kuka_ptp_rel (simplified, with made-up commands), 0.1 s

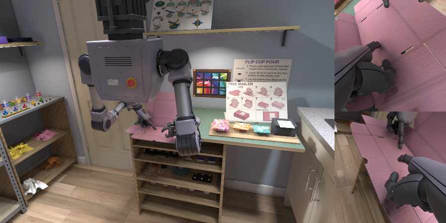R joints -35 13 124 -141 62 141, 224 -113 829, -9 10 -99, 76 65 0, 3, tips 32 76 90, 30 143 97, 5 43 74, -11 40 66, -27 37 61. L joints 1 5 101 -152 99 100, 368 139 825, -2 25 -97, -7 97 25, 4, tips 33 -77 90, 31 -148 91, 5 -44 74, -11 -40 66, -27 -37 60. Torso joints 741. Base. Camera -846 -445 1448, 89 29 -36, 29 -96 -4

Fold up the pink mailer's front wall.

R: PTP_REL {A1 -3.47, A2 -0.09, A3 -1.75, A4 5.16, A5 -4.19, A6 -6.34}
R: GRIP(2.7)
L: PTP_REL {A1 0.07, A2 -0.03, A3 -0.05, A4 -0.02, A5 0.00, A6 -0.01}
L: GRIP(0.0)
